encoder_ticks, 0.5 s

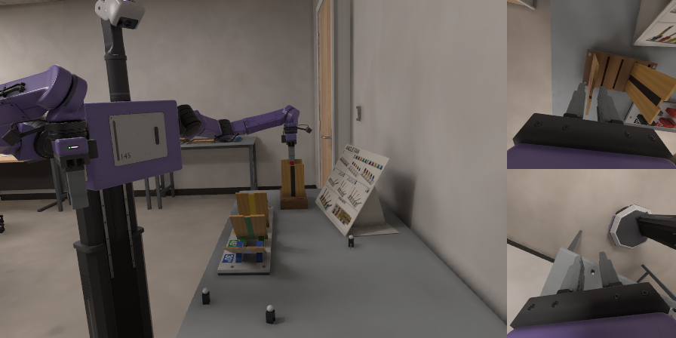R joints 155 87 41 128 59 126 106, 371 -340 300, 0 0 -100, -94 33 0, 30. L joints 130 113 71 65 24 125 -60, 215 788 193, 0 1 -100, 51 -86 -1, 25. Torso joints 818. Base. Camera 1041 -674 472, -58 80 -19, 81 58 -5
3816,3033,2519,3504,2715,3479,3256,30,3532,3330,2858,2787,2323,3470,1362,25,818,0,0,2048

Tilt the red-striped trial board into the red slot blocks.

3816,3033,2519,3504,2715,3479,3256,30,3598,3353,2755,2767,2362,3382,1405,13,818,0,0,2048
